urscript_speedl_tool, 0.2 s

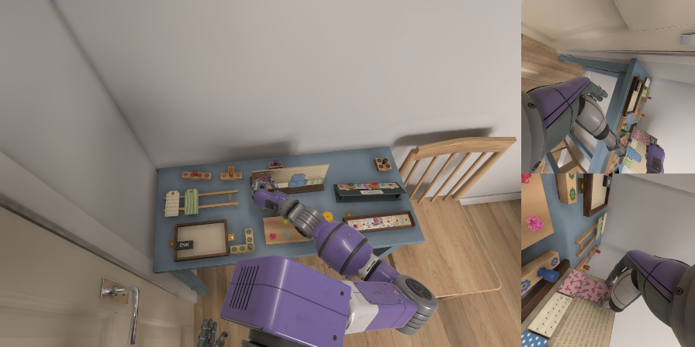R 9 859 443, -10 35 93, -99 -2 -10, 18, tips 15 23 124, 16 66 125, 7 45 63, -10 43 56. L -121 914 22, 28 -14 95, 52 -81 -28, 96, tips 15 12 123, 21 -106 124, 4 -106 125, -13 -107 122. Base. Camera 979, 0 88 48, 100 0 0

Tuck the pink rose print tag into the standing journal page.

speedl(in_tool([0.017, 0.000, 0.010, 0.00, 0.08, 0.01]), a=5) # right
rq_move(248) # right
set_thumb([0.000, 0.000, 0.000]) # right
set_index([0.000, 0.000, 0.000]) # right
set_middle([0.000, 0.000, 0.000]) # right
set_ring([0.000, 0.000, 0.000]) # right
speedl(in_tool([0.000, 0.000, 0.000, 0.00, 0.00, 0.00]), a=5) # left
rq_move(0) # left
set_thumb([0.000, 0.000, 0.000]) # left
set_index([0.000, 0.000, 0.000]) # left
set_middle([0.000, 0.000, 0.000]) # left
set_ring([0.000, 0.000, 0.000]) # left
set_base([0.000, 0.000, 0.00])
